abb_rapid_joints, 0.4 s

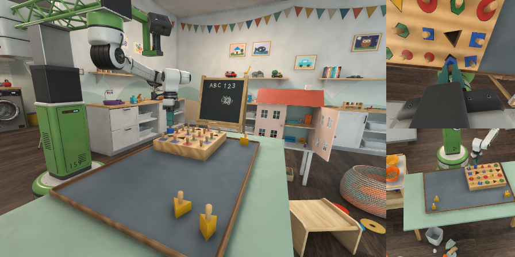R joints -100 79 99 135 -76 -91 -53, 552 147 862, 0 0 -100, 30 -95 0, 12. Torso joints 364. Base. Camera 1018 -572 1050, -41 88 -24, 90 43 3
MoveAbsJ [-100.1,78.9,99.5,135.3,-75.7,-91.2,-53.2], vmax, fine, tool0;
g_MoveTo 12.1;
Set_torso [364.4];
Set_base [0.0,0.0,0.0];

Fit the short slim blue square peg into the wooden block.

MoveAbsJ [-100.2,78.4,100.4,135.1,-74.6,-91.0,-53.1], vmax, fine, tool0;
g_MoveTo 0.1;
Set_base [0.1,0.0,0.0];
